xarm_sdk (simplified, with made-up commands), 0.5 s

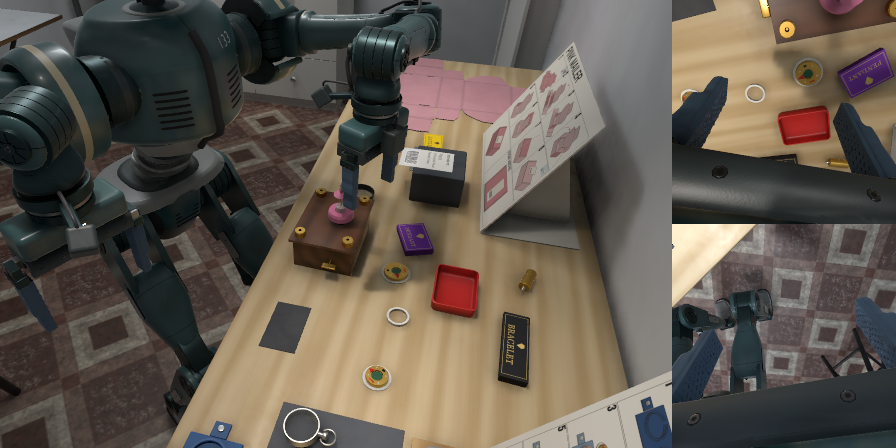R 341 -339 219, 0 0 -100, 0 -100 0, 110. L 449 52 206, 0 -1 -100, 0 100 -1, 88. Base. Camera 804 -472 646, -48 60 -63, 77 64 2
right.set_servo_cartesian([340.8, -339.0, 218.7, -180.0, 0.0, 0.0])
right.set_gripper_position(850)
left.set_servo_cartesian([448.8, 51.7, 205.8, -179.6, 0.0, 179.9])
left.set_gripper_position(679)
base.move(0.0, 0.0, 0.0)

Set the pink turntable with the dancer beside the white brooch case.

right.set_servo_cartesian([340.6, -338.9, 218.8, -180.0, 0.0, 0.0])
left.set_servo_cartesian([337.9, 89.7, 191.4, -180.0, 0.0, 179.9])
left.set_gripper_position(556)
base.move(-0.1, 0.0, 0.0)
